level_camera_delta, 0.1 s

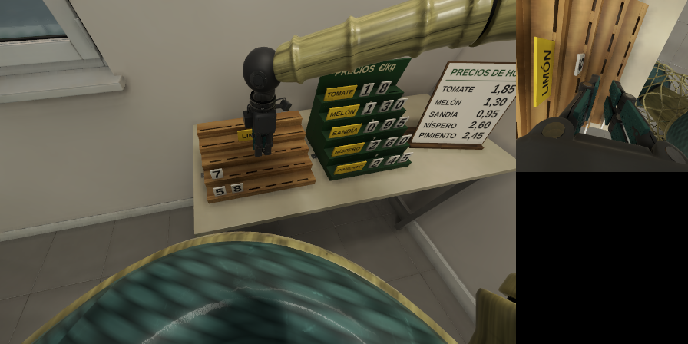R 12 425 417, 0 100 0, 21 0 -98, 20. Base. Head 18 53. Camera 602, 0 80 60, 100 0 0

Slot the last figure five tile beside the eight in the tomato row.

R454513474500500501500 B500500500 E500500
